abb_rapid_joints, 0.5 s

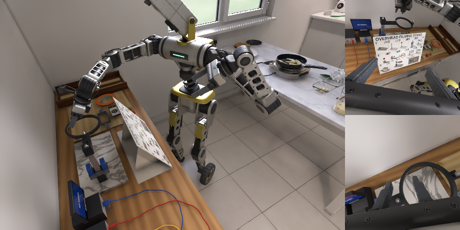R joints 90 14 -84 52 -129 84 76, 682 -192 305, 48 -36 -80, -61 -79 -1, 46. L joints 23 62 25 131 -67 91 -2, 327 236 445, 40 -70 -59, -84 -54 8, 110. Torso joints 476. Base. Camera 901 583 849, -59 -49 -64, -60 80 -5
T_ROB_R: MoveAbsJ [89.9,14.4,-84.3,52.2,-129.0,84.5,75.8], vmax, fine, tool0;
T_ROB_R: g_MoveTo 45.7;
T_ROB_L: MoveAbsJ [22.8,61.6,25.3,131.2,-66.6,91.4,-2.1], vmax, fine, tool0;
T_ROB_L: g_MoveTo 110.0;
Set_torso [475.7];
Set_base [0.0,0.0,0.0];

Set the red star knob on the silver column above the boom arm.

T_ROB_R: MoveAbsJ [90.0,14.6,-84.3,52.4,-128.9,84.6,75.5], vmax, fine, tool0;
T_ROB_L: MoveAbsJ [22.7,61.6,25.4,131.3,-66.6,91.5,-2.1], vmax, fine, tool0;
Set_base [0.0,0.0,-15.9];
